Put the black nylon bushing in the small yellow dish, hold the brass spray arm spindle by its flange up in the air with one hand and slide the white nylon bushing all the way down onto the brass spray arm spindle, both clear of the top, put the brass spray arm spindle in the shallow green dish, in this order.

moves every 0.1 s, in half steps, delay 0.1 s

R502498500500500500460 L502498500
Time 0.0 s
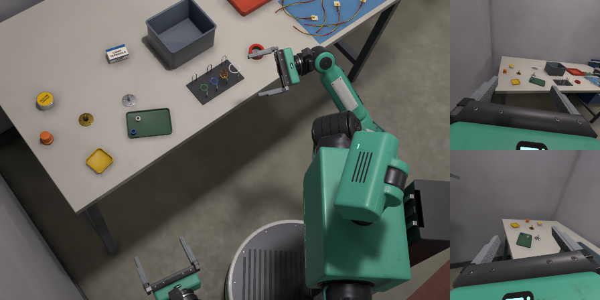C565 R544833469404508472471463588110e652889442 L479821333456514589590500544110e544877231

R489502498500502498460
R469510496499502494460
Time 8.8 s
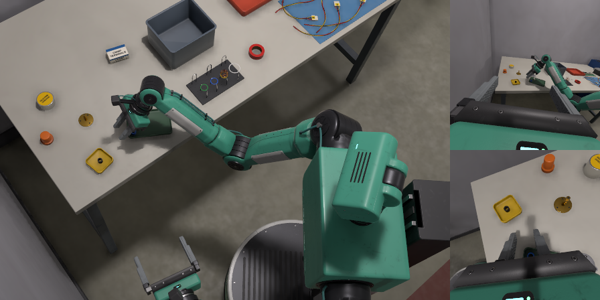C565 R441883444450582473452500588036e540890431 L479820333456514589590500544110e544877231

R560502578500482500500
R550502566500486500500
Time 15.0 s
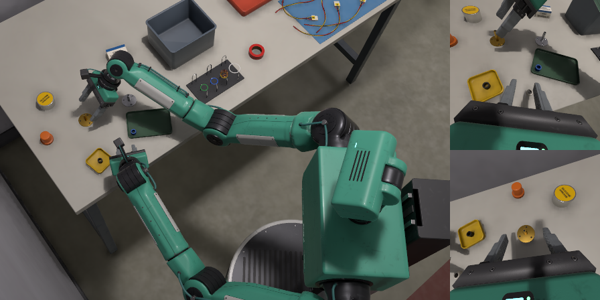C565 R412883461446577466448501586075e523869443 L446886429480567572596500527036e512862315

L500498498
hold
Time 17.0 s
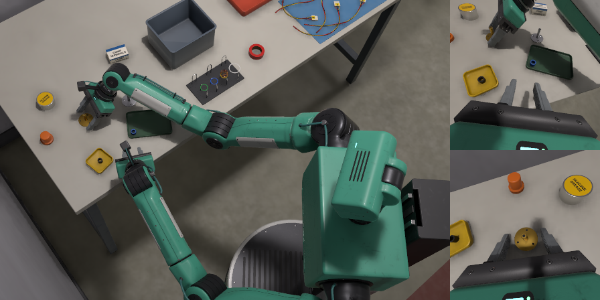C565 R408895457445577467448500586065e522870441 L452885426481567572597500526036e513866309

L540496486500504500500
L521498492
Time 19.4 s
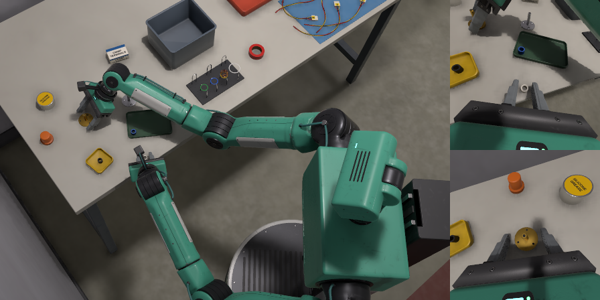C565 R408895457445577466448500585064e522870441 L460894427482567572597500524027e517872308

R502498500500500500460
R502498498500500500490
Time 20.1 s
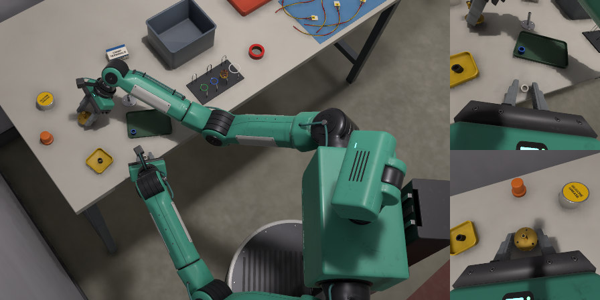C565 R408889457447577464444500583049e522869442 L460894427482567572597500524027e517873308

R554444473500466500500
R573466465500464500500 L502494500
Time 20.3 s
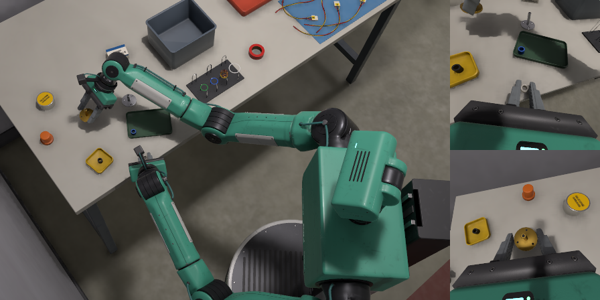C565 R412882455451577458435500576049e521867444 L460894427482567572597500524015e517873308

R582484459500464500500 L502478500500502500500
R584488459500464500500 L502456498500508500500
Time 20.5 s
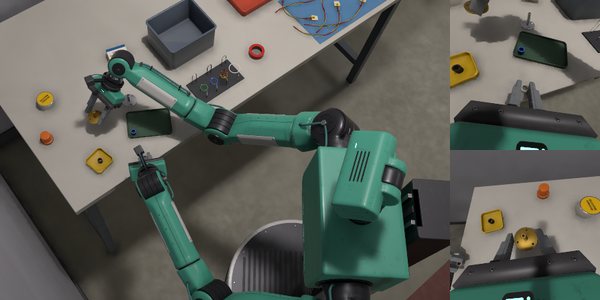C565 R421879451457577453426499567049e524870444 L460894427483567572597500524015e517872308

R587490456500464500500e532532506 L501430496500518500500
R586490459498464498500e540526529 L501414496500526500500
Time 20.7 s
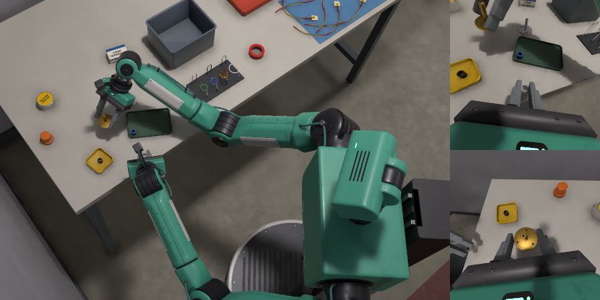C565 R430878447463577448417499556049e527874444 L460888427486567573598500519015e515870308

R586490461498464498500e547518552 L499404494500530500500
R586490461500464500500e551512563 L495402497500532500500
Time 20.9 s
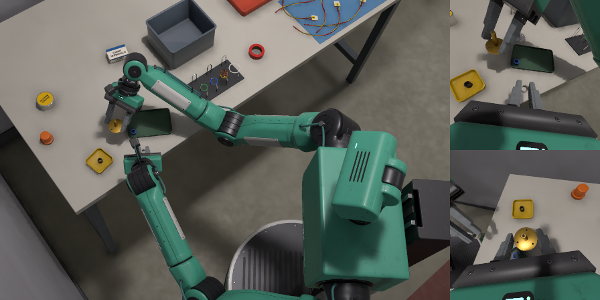C565 R439877442471577443411499545049e532878447 L460878427494567574600500509015e512865309

R584492461500466500500e549506562 L500418520500532500500
R582492461498466498500e546500556 L505440544500528500500
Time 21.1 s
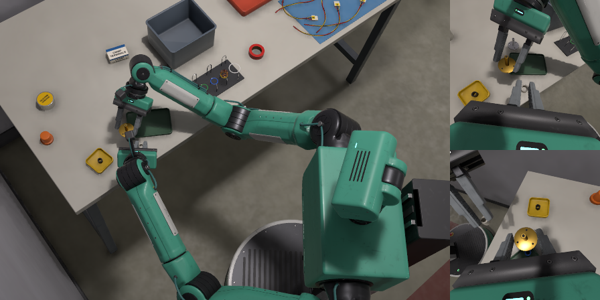C565 R448876438478577440405499533049e538879453 L459867427503567574600500496015e508858311

R568492470498476498500e538496548 L510468549500518500500
R549494478498486500500e528496537 L510490541502510502500
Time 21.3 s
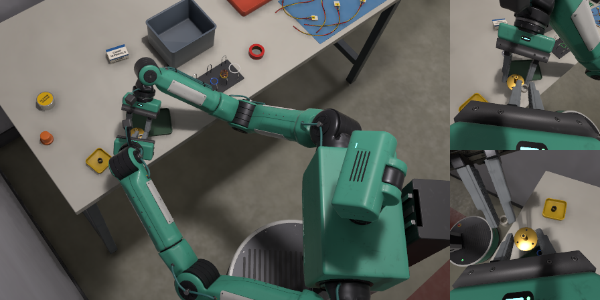C565 R455876435484577438403499524049e543880460 L459863431509567573599499488015e506850317

R526496485e514496520 L506500519502504502500
R509498492500498498500 L503498504
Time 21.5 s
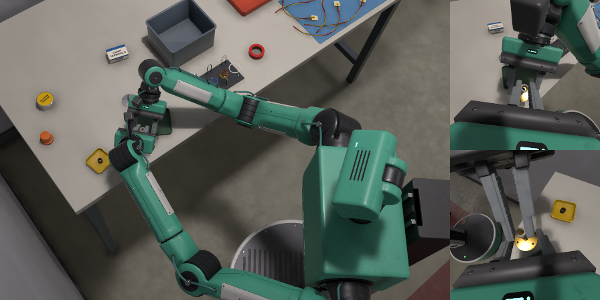C565 R461876433488577437402499518049e547880464 L460862437512567573599500483015e507847323

L501498496500500500500
hold
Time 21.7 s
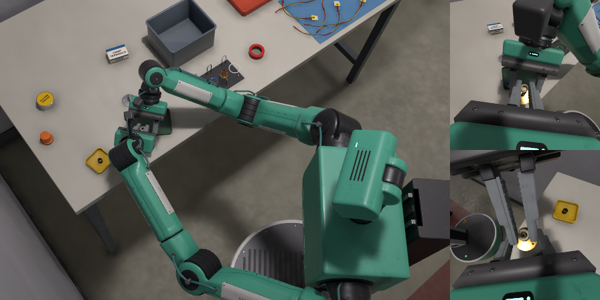C565 R461875432489577437402500517049e548879465 L460862437512567573599500483015e507847323

hold
L505504495
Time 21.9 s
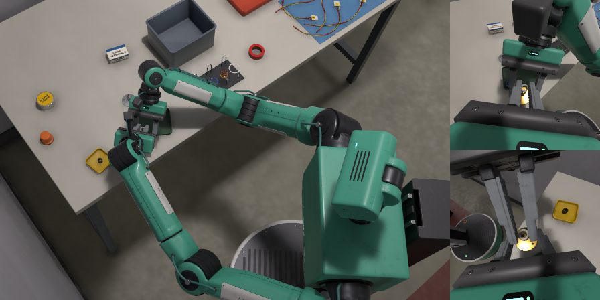C565 R461876433489577437402500518049e548879465 L460862437513567573599500483015e507847323

L507510493
L505506493
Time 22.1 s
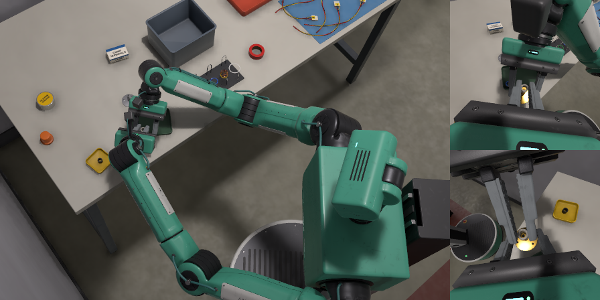C565 R461876433489577437402500518049e548879465 L461863437513567573599500483015e507847323

hold
hold
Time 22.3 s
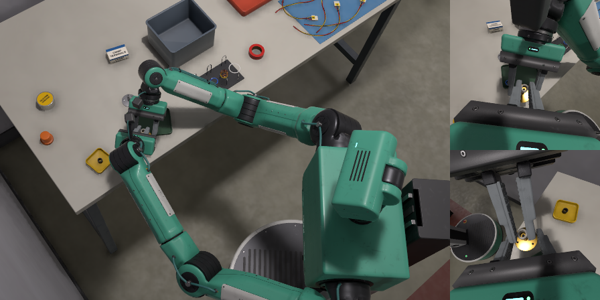C565 R461876433489577437402500518049e548879465 L461864436513567573599500483015e507848322

L504500499
L504502499
L504506497
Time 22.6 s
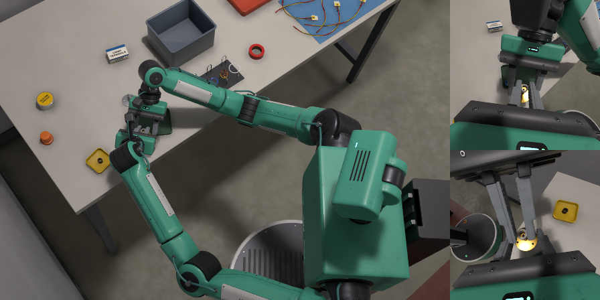C565 R461876433489577437402500518049e548879465 L461864437513567573599500483015e507848322

L504510497
L502516498
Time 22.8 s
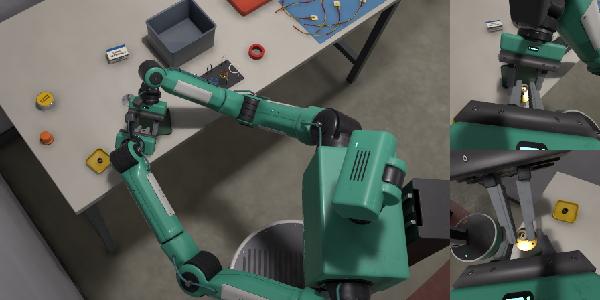C565 R461876433489577437402500518049e548879465 L461865437513567573599500483015e507849322

L504524497
L504524497
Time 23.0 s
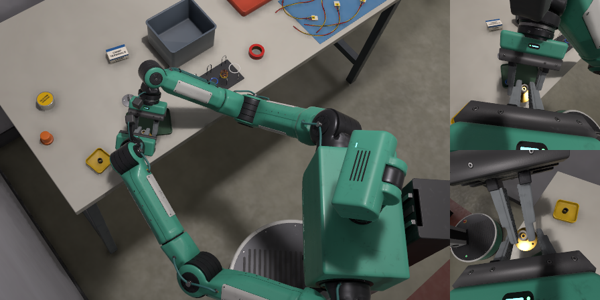C565 R461876433489577437402500518049e548879465 L461867437512567573599500483015e508850322

L504524497
L504522497
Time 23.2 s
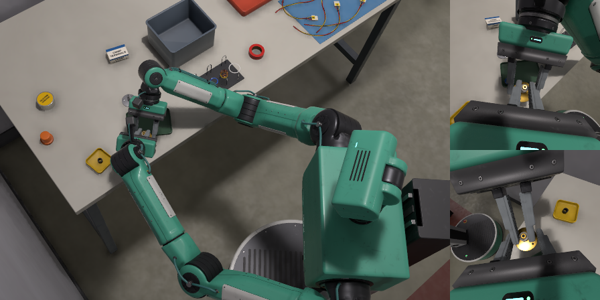C565 R461876433489577437402500517049e548879465 L461870437512567573599500483015e508851322

R502496498500500502500 L504518497
L504510497
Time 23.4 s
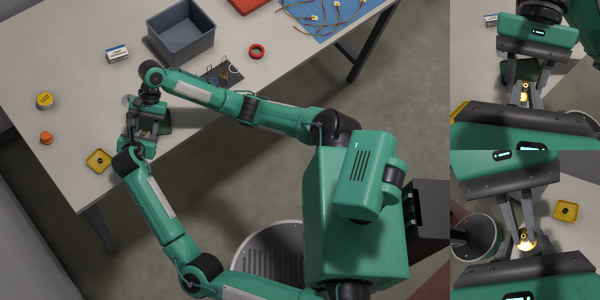C565 R461876433489577437402500517049e548879465 L461873437512567573599500483015e509852322

hold
hold
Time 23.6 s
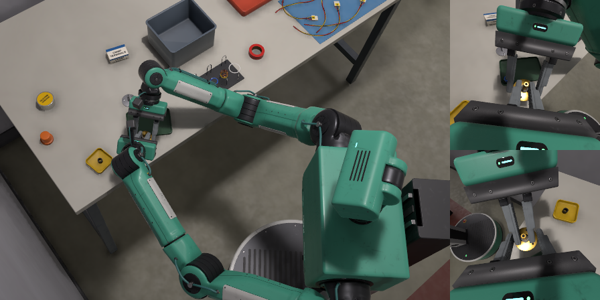C565 R461876433489577437402500517049e548879465 L461874436512567573599500483015e509853322

L504500497500500500510
L504500497500500500506
